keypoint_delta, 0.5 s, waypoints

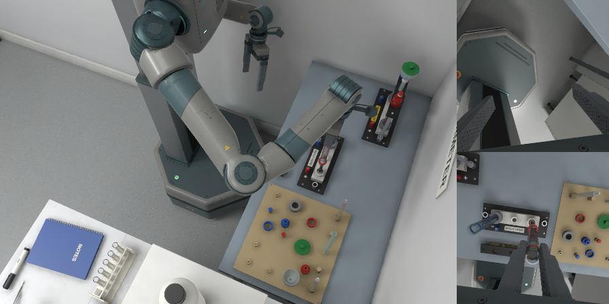R 239 1248 658, -1 100 0, -41 -1 -91, 21. L 6 1472 1060, -13 92 -36, 38 -29 -88, 128. Base. Camera 2309, -5 89 45, 100 6 0

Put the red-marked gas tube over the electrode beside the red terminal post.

R500514502494500482510500520 L499500499 B500500500
